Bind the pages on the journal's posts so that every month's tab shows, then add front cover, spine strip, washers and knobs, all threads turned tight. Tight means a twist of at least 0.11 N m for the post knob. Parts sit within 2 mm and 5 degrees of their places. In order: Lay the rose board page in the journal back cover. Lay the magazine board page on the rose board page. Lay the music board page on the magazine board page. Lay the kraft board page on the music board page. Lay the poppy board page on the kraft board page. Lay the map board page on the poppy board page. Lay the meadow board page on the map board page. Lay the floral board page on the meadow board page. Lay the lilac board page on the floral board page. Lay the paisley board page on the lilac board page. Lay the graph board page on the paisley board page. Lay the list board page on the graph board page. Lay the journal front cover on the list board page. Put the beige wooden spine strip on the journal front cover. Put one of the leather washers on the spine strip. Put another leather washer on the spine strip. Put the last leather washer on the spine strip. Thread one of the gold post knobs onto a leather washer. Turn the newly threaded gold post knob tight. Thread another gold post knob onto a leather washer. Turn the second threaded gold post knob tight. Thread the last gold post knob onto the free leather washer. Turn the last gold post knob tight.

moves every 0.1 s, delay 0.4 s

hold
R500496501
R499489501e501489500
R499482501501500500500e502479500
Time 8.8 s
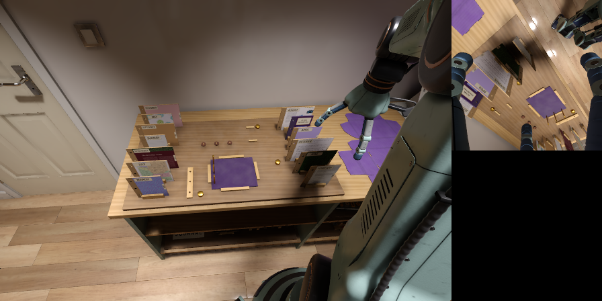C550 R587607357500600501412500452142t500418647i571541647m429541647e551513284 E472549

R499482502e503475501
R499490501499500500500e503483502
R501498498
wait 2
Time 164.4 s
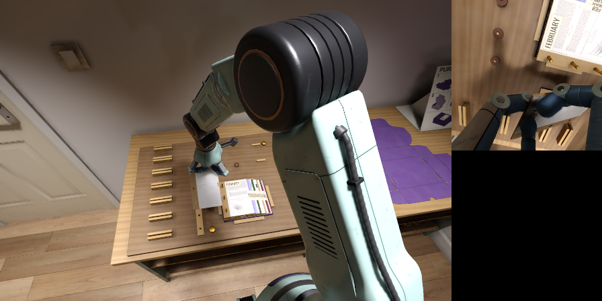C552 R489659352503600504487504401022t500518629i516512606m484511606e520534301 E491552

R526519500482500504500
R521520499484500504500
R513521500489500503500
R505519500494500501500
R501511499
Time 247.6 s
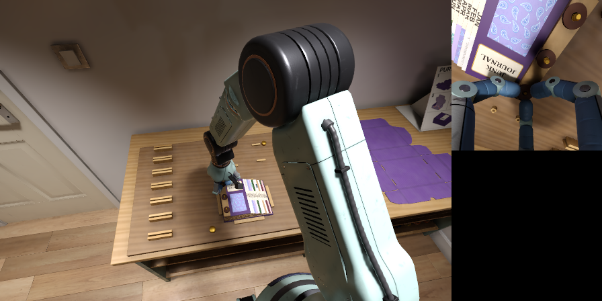C552 R497674346500600500401500485015t500482633i513507632m486507632e521538306 E491552

R500501499
R501501500
hold
R500501501
R500503500
R500504500
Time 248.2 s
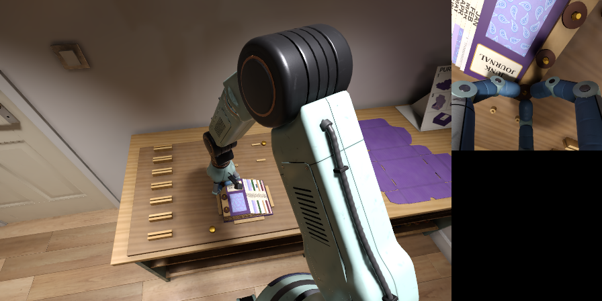C552 R497675346500600500401500485015t500482633i513506632m486507632e521538306 E491552

R500504500t500504498i498499499
hold
hold
R500500500
hold
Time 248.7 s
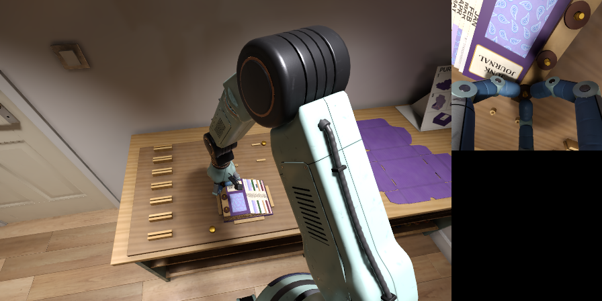C552 R497676346500600500401500485015t500482633i513506632m486507632e521539307 E491552

Ri496497498
hold
hold
hold
Rt500501499i498498499m502499499
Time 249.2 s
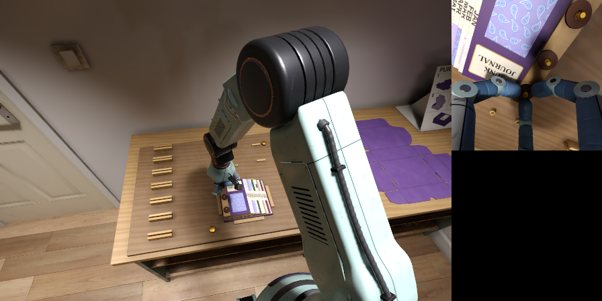C552 R497676346500600500401500485016t500483632i514507633m486506632e521539307 E491552

Rt500500499i499500500m501500500
Rt500498500i502501500m498501500
Rt500496500i504503500m496502500
Rt500494500i507504500m493504500
R500500499m495504501
hold
R500500500t500499501i501501500m499502501
R500492500m499502500
R500478500
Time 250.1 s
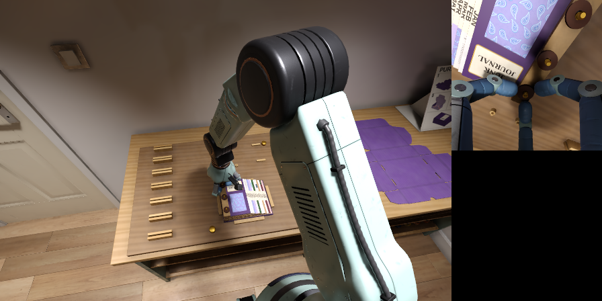C552 R497676346500600500401500485026t500478632i518510633m482509632e521539307 E491552

R500469500
R500468500
R500477500
R500490501
R500498501
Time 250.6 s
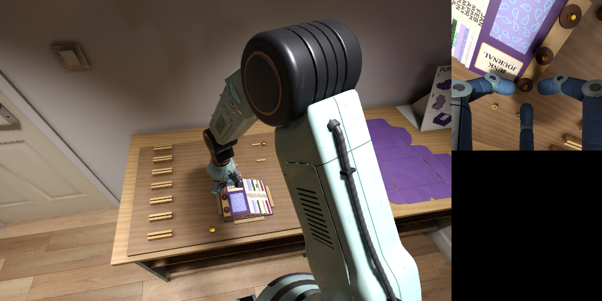C552 R497670346500600500401500485031t500476633i520511633m479512633e522536304 E491552

hold
hold
Rt500498502i502502502m498501502
Rt500486510i513508510m488507510
Rt500468515i531518516m469518516
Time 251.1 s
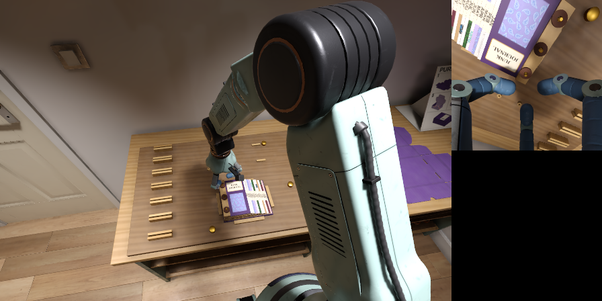C552 R497662346500600500401500485031t500476633i520511633m479512633e525531299 E491552

Rt500456511i543525511m457525511
Rt500461504i537521503m463521503
Rt500474498
Rt500487498m492505498
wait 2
R498501492500488500500t500513500i490494500m510494500
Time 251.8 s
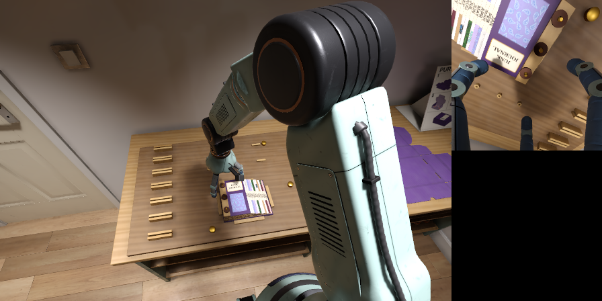C552 R497662346500600500401500485127t500431649i563536649m437536649e525531300 E491552

R496502483500475500500t500513500
R494503476499465500500t500510499i492496499m508495499
R493504472499459500500t500506499i493496499m508495499
R493505471500456500500t500505500i492495499m509495499
R494505469500455500500t500506500i491495500m510495500
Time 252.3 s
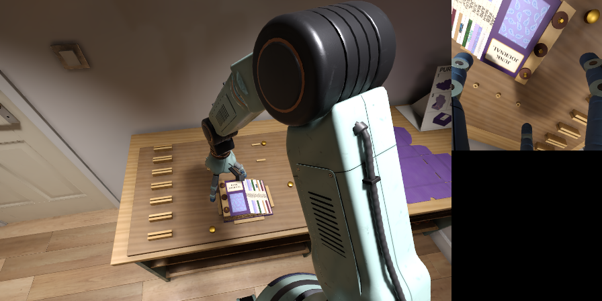C552 R497662344500600500403500478141t500421647i568539648m432539648e524531299 E491552

R494504470499455500500t500506500i490495500m510494500
R494504470499455500500t500507500i490494500m511494500
R494505470499456501500t500508500i490494500m510494500
R494505471499456501500t500508500i490494500m510494500
R495504473500456500500t500508500i490494500m510494500
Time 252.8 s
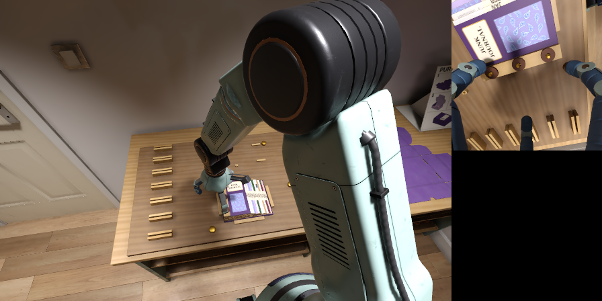C552 R493665330500600500444500417108t500436647i553530647m448530646e522528294 E491552

R496504477500459500500t500508500i490494500m510494500
R497504483499466501500t500509500i489494500m510494500
R498506490499474501500t500512500i489494500m511494500
R500515496500485500500t500512500i489494500m510494500
R500523499t500512500i495497500m505497500
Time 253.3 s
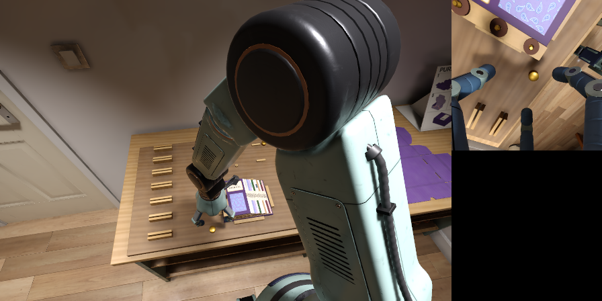C552 R490667314500600500524500403076t500448647i538522647m463521647e518526288 E491552

R500526500t500512500i495497500m504498500
R500524500t500504499i497498499m502499499
R500514500t500508497i487492495m513493495
Rt500505500i499500500m501500500
R500500500t500503501
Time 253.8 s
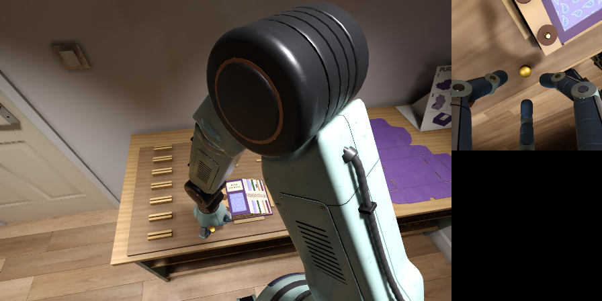C552 R489673309500600500560500420043t500465647i523514647m477513647e513530290 E491552

Rt500501501i505503502
R500501500m497501501
R500502500t500501500
R500504501500499501500
R500505501
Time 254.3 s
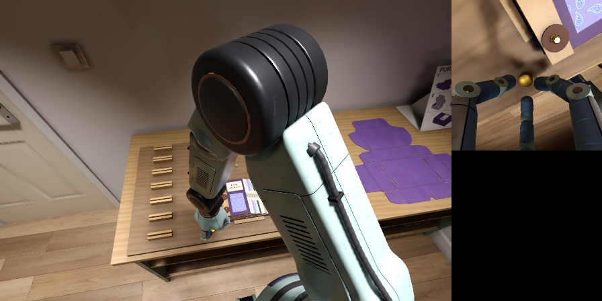C552 R489680309500600500560500420028t500475646i518511646m482511646e510534293 E491552

R500505500
R500505500
R500505500
R500505500
R500505500
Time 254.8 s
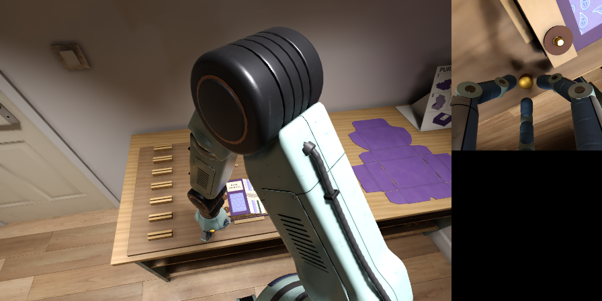C552 R489682309499600500561500420031t500476646i520512647m479512647e509535295 E491552

R500505500
R500505500
R500504500
R500503500
R500500500
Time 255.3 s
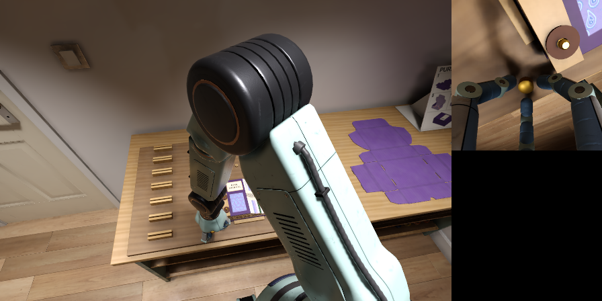C552 R489684309499600500561500420031t500476646i520512647m479512647e508538296 E491552

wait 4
Ri501500500
Rt500504500i496498500m505498500
hold
Rt500504500i496498500m505497500
Rt500504500i496497500m505497500
Rt500504500i496497500m505497500
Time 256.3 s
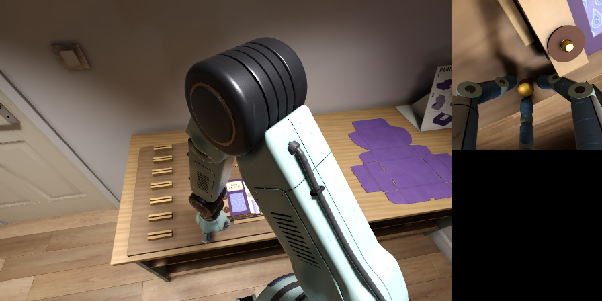C552 R489686309499600500561501420031t500476646i520512646m479512647e507539297 E491552

Rt500504500i496497500m506497499
Rt500499500i500500499m507496499
Rt500501500i498499499m503498499
Rt500505498i493496497m507496497
R500500502t500509496i489493495m511494494
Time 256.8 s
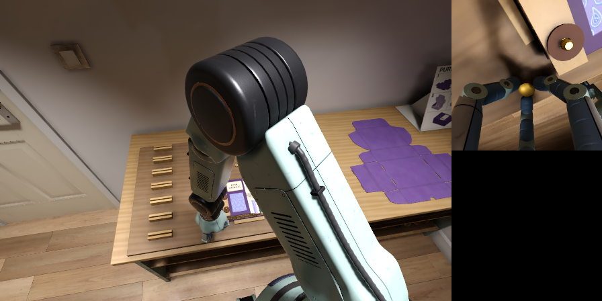C552 R489685309499600500561501420021t500482647i515509647m483510648e507538297 E491552

Rt500511495i486492493m514492492
R500500501i487492493
R500501500
hold
hold
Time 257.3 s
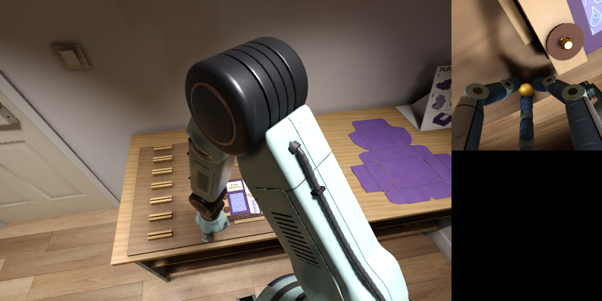C552 R489685309499600500560500420017t500483647i514508647m485508647e507538297 E491552

R500495500
R500488500500501500500
R502479502500503500500
R505472505500507499500
R512468513501512499500
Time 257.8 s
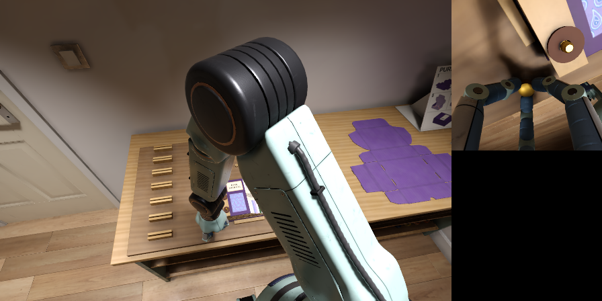C552 R489686309499600500561501420016t500483646i514508647m486508647e507539297 E491552

R519469520501516499500
R523474524500517499500
R522480524499516500500
R514495516499512500500i488491493
R506508508500507500500
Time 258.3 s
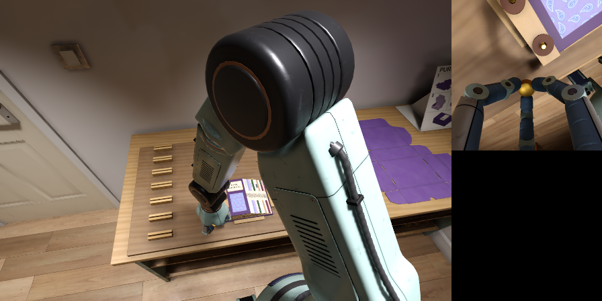C552 R492674312500600501552501415016t500483646i514508647m486508647e515530291 E491552

R502509503
hold
R500500500
Rm511492494
hold
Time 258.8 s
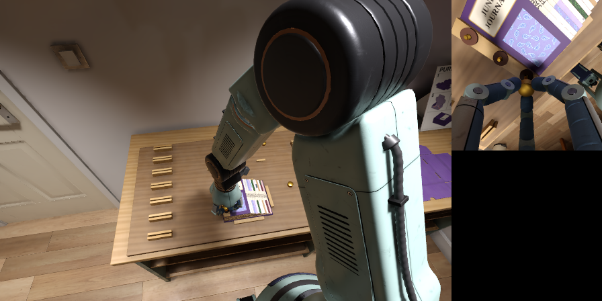C552 R501667321500600500529500404017t500483646i514507647m486508647e524526292 E491552

R500502501
R501504501
R501505500
R501505500
R500505500
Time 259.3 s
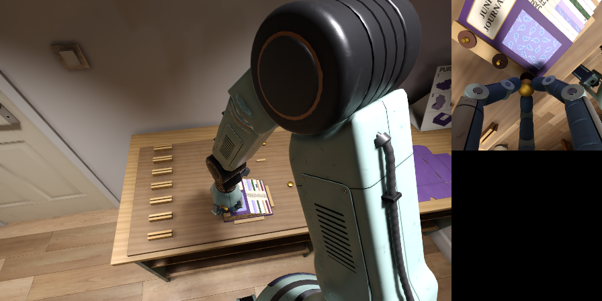C552 R501668322500600500529500404017t500483646i514507647m486508647e524527293 E491552

R500504500500501500500
R500500500500500500500
hold
hold
hold
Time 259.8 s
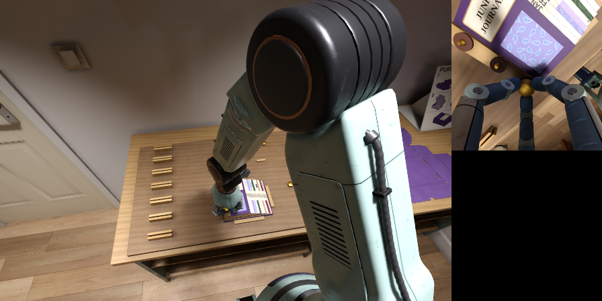C552 R501671322500600500529500404016t500483646i514507647m486508647e523528295 E491552

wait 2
R499500500500517500500
R499500500500535500500t500513494i486490492m513491493
R500500500500547500500
R500501500500553500500i485491491
R500501500500555500500m513491492
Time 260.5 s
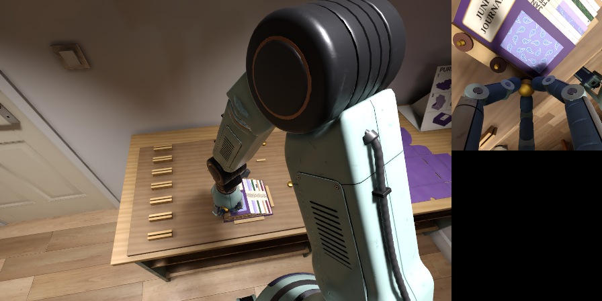C552 R501670322500600500527500404017t500483646i514507646m486508647e523528294 E491552

R500500500500555500500
R500500500500555500500
R500500500500557500500
R500501500500557500500
R500501500500557500500
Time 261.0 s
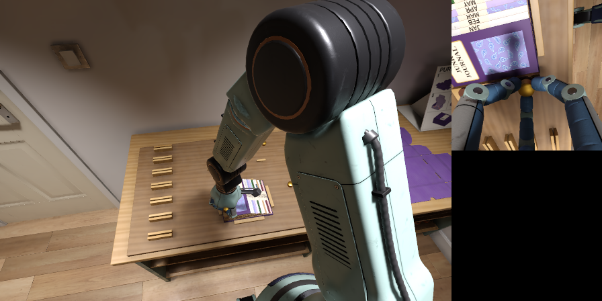C552 R501670322500600500439500420016t500483646i514507646m486508647e523528295 E491552

R500500499500557500500
R500500499500556500500
R501501499500556500500
R500500499500556500500
R500500499500556500500
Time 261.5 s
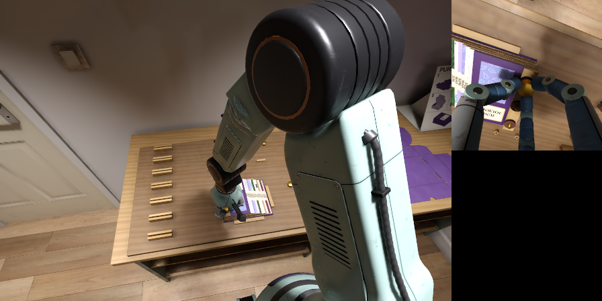C552 R501671322500600500401500513016t500483646i514507646m486508647e523528295 E491552

R500501500500556500500
R500500500500556500500
R500500499500556500500
R500501499500557500500
R500501499500557500500
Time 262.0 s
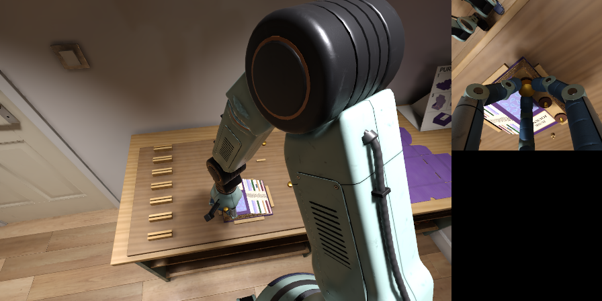C552 R501671322500600500461500592016t500484646i514508646m486508647e522528294 E491552

R500500499500555500500
R500500499500556500500
R500501499500557500500
R500501500501555500500
R500500500500556499500
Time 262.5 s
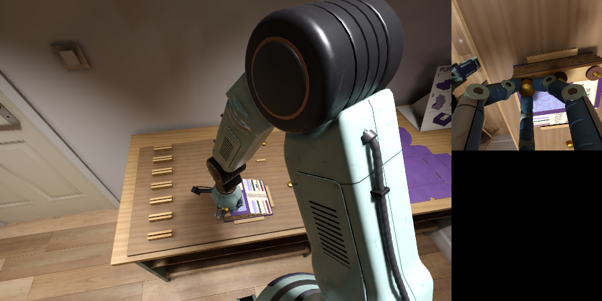C552 R501671322500600500560500580016t500484646i514508646m486508647e522528295 E491552

R500500499500556500500
R500501499500553500500t501513494i485491492m513490493
R500501500500547500500t501513493
R500500500500528499500t501513493m512490493
R500500500500510500500t501513494
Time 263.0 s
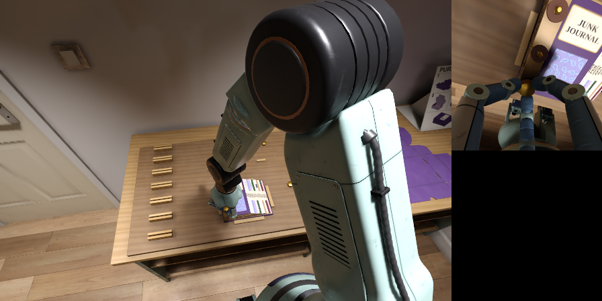C552 R501671322500600500599500487016t500484646i515507646m486508646e523528295 E491552

R500501500500502500500
hold
hold
R500500499500493500500t501510495i488493494m510493495
R500500499500484500500t500503498i496497498m503498498
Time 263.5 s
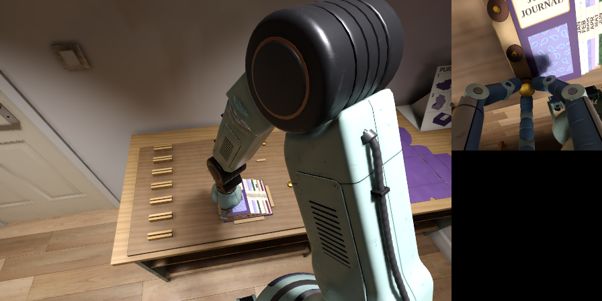C552 R501671322500600500578500437016t500484646i515507646m486508647e523528295 E491552

R500500500500471500500t500499500i501500500m499501500
R500500500500459500500t500497500i503501500m497502500
R499500500500450500500t500496500i504502500m496502500
R499500500500446500500
R500499500500444500500t500499500
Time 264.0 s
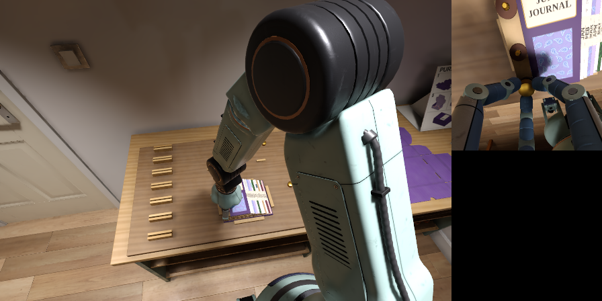C552 R501671322500600500587500450018t500483646i515508647m485508647e522528295 E491552

R500499500499445500500i501501500m499501500
R500500500499444500500
R500500500500444500500t500499500
R500500500500444500500
R500500500499443500500
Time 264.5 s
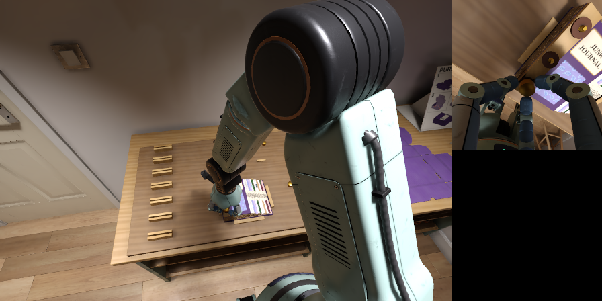C552 R501670322500600501591499542026t500479646i519510647m481510647e522528294 E491552

R500500500499444500500
R500500500499443500500
R500500500500444500500
R500500500500445500500
R500500500499444500500
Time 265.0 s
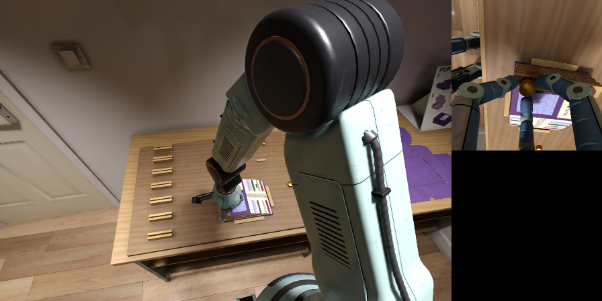C552 R501670322500600500509500600028t500478646i519511647m481511647e522528294 E491552

R500500500499444500500
R500501500500444500500
R500501500500444500500
R500500500500444500500
R500500500500445500500
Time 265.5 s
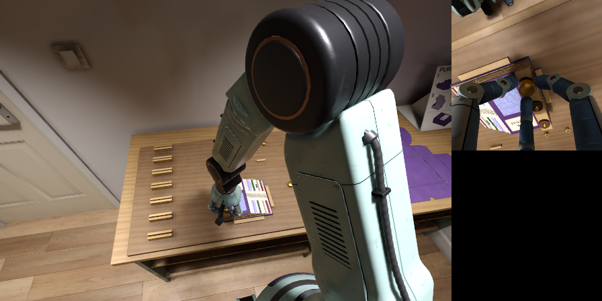C552 R501670322500600500418500557028t500478646i519511647m481511647e523528294 E491552

R500500500499444500500
R500500500499444500500
R500501500500444500500
R500501500500444500500
R500501500500444500500
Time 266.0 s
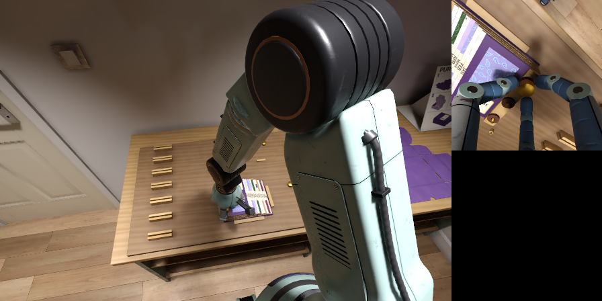C552 R501671322500600500409500458028t500478646i519511647m481511647e522528294 E491552

R500500500500445500500
R500500500500447500500
R500501500500453500500
R500501500500471500500
hold
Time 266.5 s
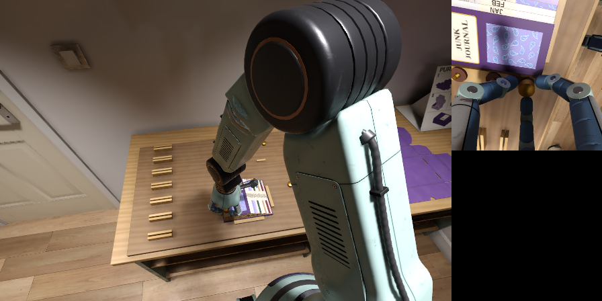C552 R501671322500600500491500400028t500478646i519511647m481511647e522529295 E491552

hold
hold
R500500500500506500500t500505500i495498500m505497500
R500500500500513500500
R500500500500523500500t500505500i495497500m505497500
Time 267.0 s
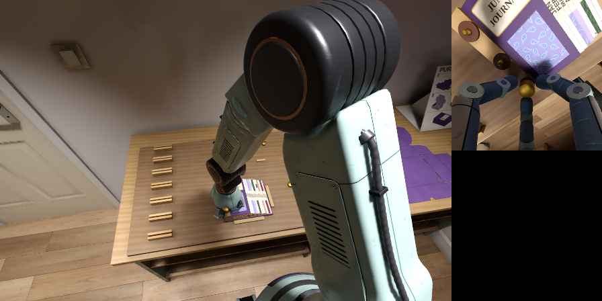C552 R501671322500600501545500410028t500478646i519511647m481511647e522529295 E491552

R500500500500533500500i495497499m505497499
R500500500500544500500t500502499i496498498m504498498
R500500500500552500500t500507497i490495495m509495495
R500500500500555500500t500511494i485493491m514491491
R500500500500555500500t500512494i484492491m515491491
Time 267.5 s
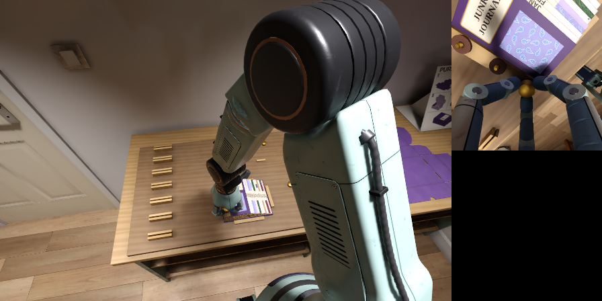C552 R501671322500600500520500402019t500482647i516509647m485509647e522529295 E491552

R501500500500556500500m514491492
R501499499500557500500
R500499499500557500500
R500499499500557500500
R500499499500556500500
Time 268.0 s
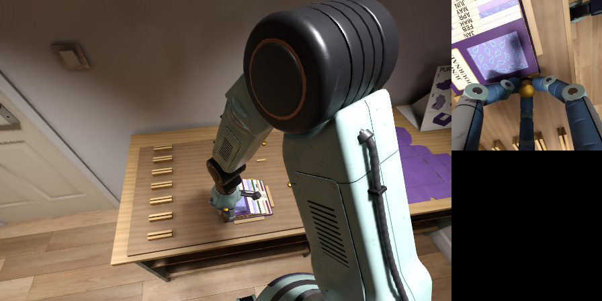C552 R501671322500600500430500428016t500484646i514508646m487508646e522529295 E491552

R500499499500556500500
R500499499500556500500
R500499499500556500500
R500499499500556500500
R500499500500557500500
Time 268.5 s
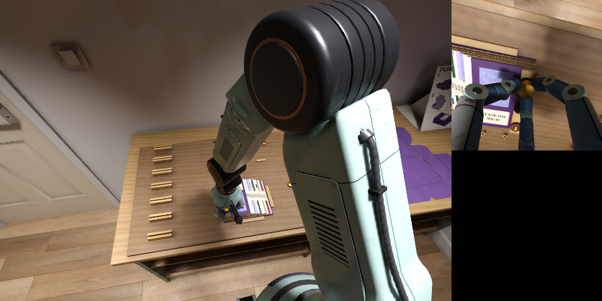C552 R501671322500600500403500525016t500484646i514508646m486507646e522529295 E491552

R500499500500556500500
R499499499500555500500
R499499499500555500500
R500499500500557500500
R500499500501557500500
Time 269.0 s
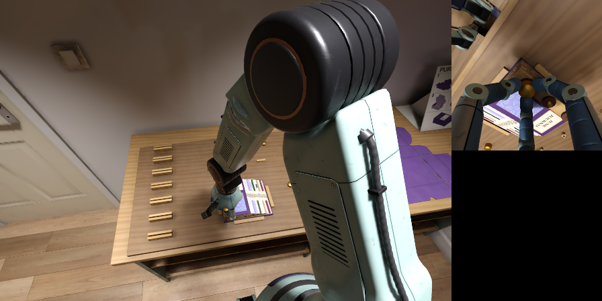C552 R501672322500600500473500596016t500484646i514508646m486507646e522529295 E491552

R500499500501556500500
R500499500500555500500
R500499500500557500500
R500499500500557500500
R500499500500556500500
